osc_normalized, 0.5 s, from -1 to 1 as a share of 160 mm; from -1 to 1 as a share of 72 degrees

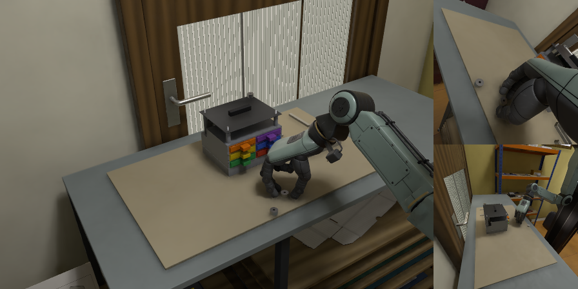R 421 140 26, 0 1 -100, 65 76 1, 26, tips 19 34 148, 31 79 150, 8 78 149, -13 48 80. Base. Camera -287 491 654, 82 -22 -53, -29 -95 -6

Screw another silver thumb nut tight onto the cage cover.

[0.000, 0.000, 0.000, 0.000, 0.000, 0.000, 0.77, 0.006, 0.073, -0.014, -0.002, -0.050, -0.005, -0.003, -0.044, -0.005, 0.000, 0.003, -0.010, 0.000, 0.000, 0.000]
